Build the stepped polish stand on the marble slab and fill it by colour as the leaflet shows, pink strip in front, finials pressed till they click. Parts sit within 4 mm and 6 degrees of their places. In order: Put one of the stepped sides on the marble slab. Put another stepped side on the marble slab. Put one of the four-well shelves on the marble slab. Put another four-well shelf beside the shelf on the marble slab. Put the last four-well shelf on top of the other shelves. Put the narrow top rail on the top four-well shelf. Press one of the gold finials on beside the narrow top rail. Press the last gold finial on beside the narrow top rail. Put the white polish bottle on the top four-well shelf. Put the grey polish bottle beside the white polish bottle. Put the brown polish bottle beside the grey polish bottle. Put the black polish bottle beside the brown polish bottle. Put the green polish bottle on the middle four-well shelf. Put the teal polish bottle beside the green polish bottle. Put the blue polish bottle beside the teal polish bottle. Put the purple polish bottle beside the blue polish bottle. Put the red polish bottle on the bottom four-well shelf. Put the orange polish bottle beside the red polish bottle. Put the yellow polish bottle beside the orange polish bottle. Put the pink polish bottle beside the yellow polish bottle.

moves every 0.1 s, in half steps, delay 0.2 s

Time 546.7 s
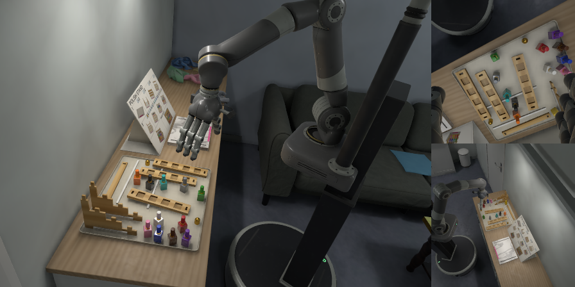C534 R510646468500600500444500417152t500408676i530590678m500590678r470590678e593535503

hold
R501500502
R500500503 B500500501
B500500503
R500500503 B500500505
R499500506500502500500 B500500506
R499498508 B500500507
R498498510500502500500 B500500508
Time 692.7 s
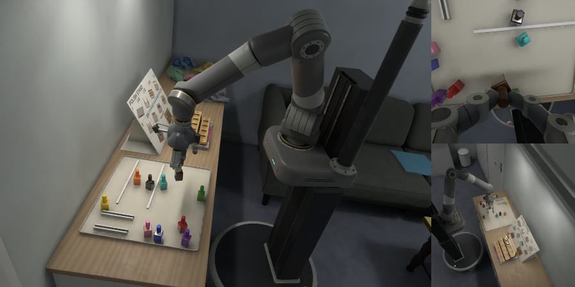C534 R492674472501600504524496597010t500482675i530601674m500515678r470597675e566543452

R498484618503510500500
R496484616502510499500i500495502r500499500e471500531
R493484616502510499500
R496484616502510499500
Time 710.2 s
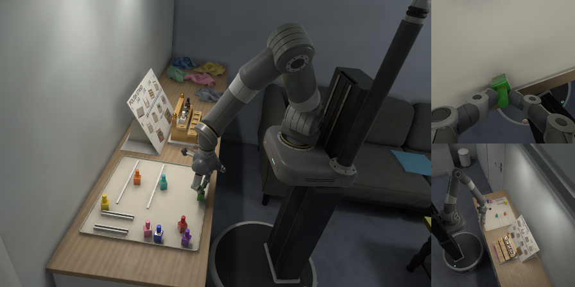C534 R516703473502600504548495588010t500481676i530619662m500515678r470621660e559551444

R490444564t500514494i500492506m500479490r500492506
R484460595i500493505m500479491r500492506
R483478612i500495503r500492506
R479486617r500492505
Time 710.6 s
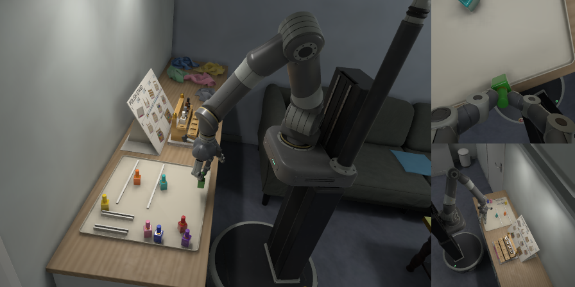C534 R514693489502600504548496588009t500482675i530608670m500514678r470612667e562544452

R480486619
R482486618i500503498r500497502
R482486618r500496502
R480486619
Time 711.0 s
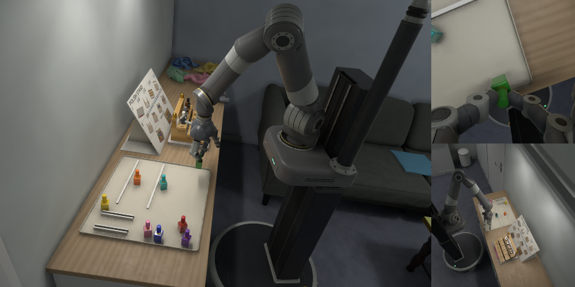C534 R509690515502600503548496588009t500482675i530603673m500515678r470606671e552545465

R482486620502502499500r500497501
R482484618r500497501
R482484618r500496502
R482486618501500502500r500495502
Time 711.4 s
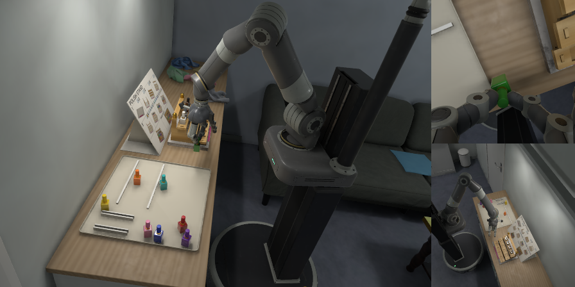C534 R506687539503600504548495587009t500482675i530604673m500515678r470602673e542548479

R482486618r500495502
R483486612
R482490599
R489502568
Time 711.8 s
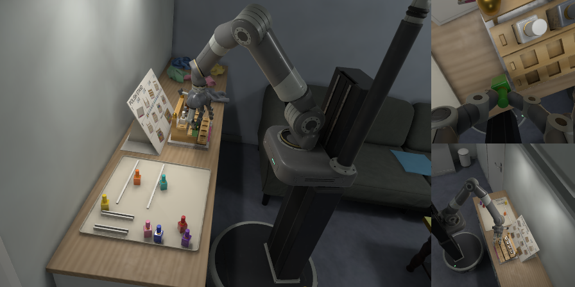C534 R502684564503600503548496587009t500482675i530604673m500515678r470596676e535553493

R493514539
R498512517
hold
hold
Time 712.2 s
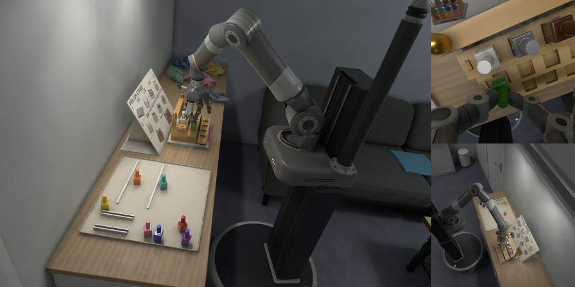C534 R500686575503600504548495587009t500482675i530604673m500515678r470596676e531558501

hold
R499506498502504499500
R499512498e486514489
R499514498502502499500e488512492
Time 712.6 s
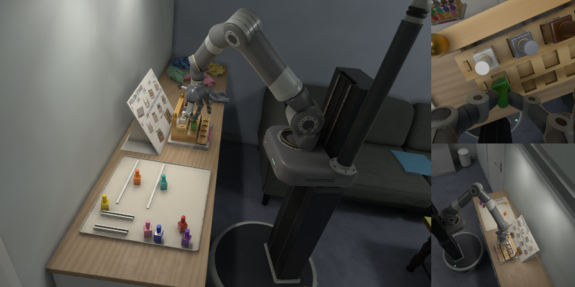C534 R500686575503600504550495587009t500482675i530604673m500515678r470596676e530558500

R499512498
R500512500
R500512500
R500508500
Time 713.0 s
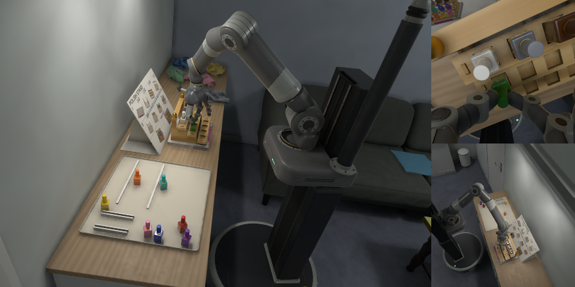C534 R500689575504600505550494586009t500482675i530604673m500515678r470596676e528560499

hold
hold
hold
Rt500510496i500503498m500484493r500499500
R500498500t500503499i500501499m500494498
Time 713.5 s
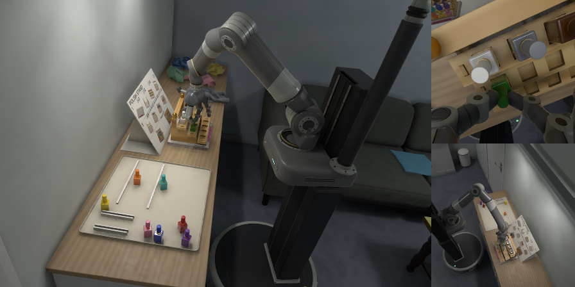C534 R500690575503600505550494586009t500482675i530604673m500515678r470596676e528561500

Rt500499500i500501500m500501500r500501500
R500494500t500498500m500502500r500501500
R500482500t500497500i500502499m500503500
R498468494t500496500m500503500
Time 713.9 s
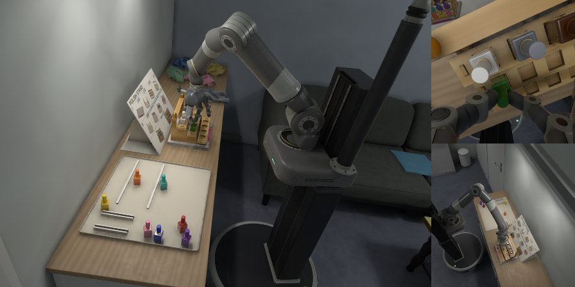C534 R500690575503600505550494586013t500480676i530603674m500517678r470596676e528560500

R493458472500496500500t500495500i500510493m500505500r500514492
R486458444500492500500t500497500i500514490r500517491
R479480417500488500500i500511492r500517490
R474506398500484500500i500510492r500515489
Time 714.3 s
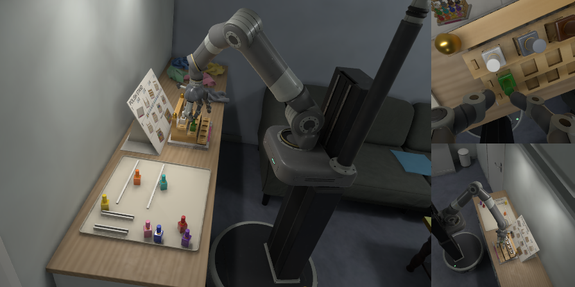C534 R497681566502600505547494588022t500476676i530614666m500522678r470609669e533555494

R472518392499482498500i500508493r500512490
R470518390499482498500i500508493r500510492
R473518391500482500500
R473518391498482501500
